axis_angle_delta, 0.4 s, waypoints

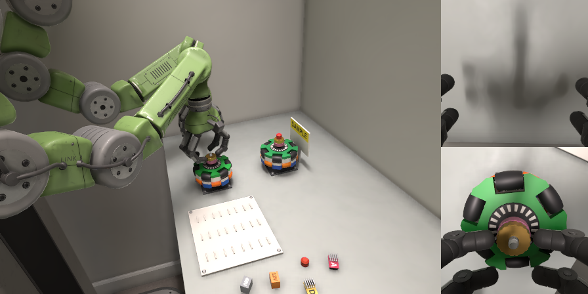R 376 129 84, 0 0 -100, -92 -39 0, 31, tips 19 -24 131, 18 23 131, -18 23 130, -18 -23 131. L 396 337 75, 0 0 -100, -100 0 0, 113, tips 18 65 147, 18 -65 147, -18 -65 147, -18 65 146. Base. Camera 293 -544 513, 15 85 -51, 97 -24 -10

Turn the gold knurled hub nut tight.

right position: -0.2 0.0 0.0; rotation: 0.00 0.00 1.00 6.0; gripper: 3.0; thumb: 0.0 0.2 0.0; index: 0.0 -0.2 0.0; middle: 0.0 -0.1 0.0; ring: 0.0 0.1 0.0
left position: 0.0 0.0 0.0; gripper: 11.4; thumb: 0.0 0.0 0.0; index: 0.0 0.0 0.0; middle: 0.0 0.0 0.0; ring: 0.0 0.1 0.0
base: 0.0 0.0 0.0
